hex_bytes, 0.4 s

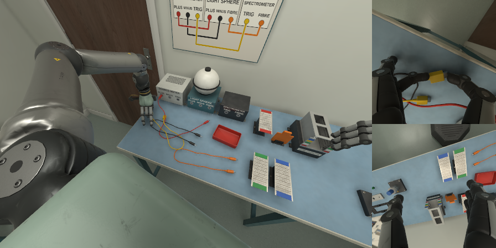R 459 305 151, 0 100 0, -84 0 55, 126, tips 0 -75 145, 23 74 147, 0 74 147, -23 74 147. L -215 615 570, 2 99 -12, 3 11 99, 32, tips 0 34 130, 23 -80 144, 0 -16 130, -23 -87 141. Base. Head 33 51. Camera 1475, 0 78 62, 100 0 0

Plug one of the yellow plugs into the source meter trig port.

80080080080080080000080080080080080080080080080080080080080780C808800800800C558008008008007B47D18008008008007E67EE800800800800800
